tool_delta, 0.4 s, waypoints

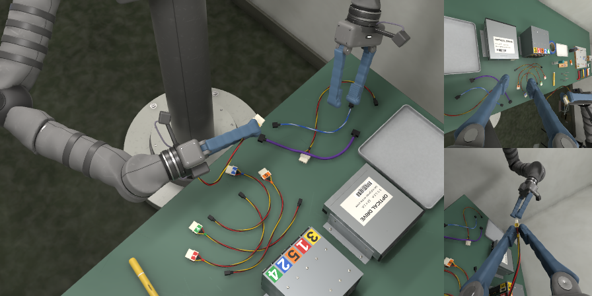R 36 1191 658, 91 -3 42, 12 -94 -33, 6. L 231 1200 736, -16 78 -61, -78 -48 -40, 42. Camera 1456, -2 89 46, 100 2 0

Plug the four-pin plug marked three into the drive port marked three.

R465511511481474529494 L531461502499502496500
